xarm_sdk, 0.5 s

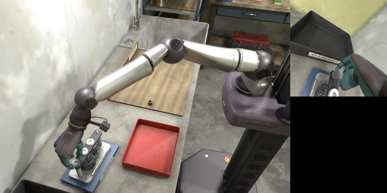R 669 439 990, 0 0 -100, 42 91 0, 11, tips 9 28 125, 20 63 126, 7 45 70, -10 42 62, -22 41 56. Base. Camera 357 810 1697, 13 -72 -68, -98 -20 1
arm.set_servo_cartesian([669.1, 439.4, 990.5, 179.8, -0.1, 155.4])
arm.set_gripper_position(101)
arm.move_thumb(8.6, 27.7, 124.7)
arm.move_index(20.0, 63.5, 125.7)
arm.move_middle(6.8, 44.8, 69.5)
arm.move_ring(-9.8, 41.6, 62.2)
arm.move_little(-21.6, 40.9, 55.9)
base.move(0.0, 0.0, 0.0)

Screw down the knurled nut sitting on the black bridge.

arm.set_servo_cartesian([668.8, 439.1, 990.7, 179.9, -0.1, 155.4])
arm.set_gripper_position(162)
arm.move_thumb(16.5, 22.9, 124.7)
arm.move_index(14.0, 68.9, 125.4)
arm.move_middle(6.8, 44.8, 68.7)
arm.move_ring(-9.8, 41.6, 62.4)
arm.move_little(-21.0, 41.0, 55.1)
base.move(-0.2, 0.0, 0.0)
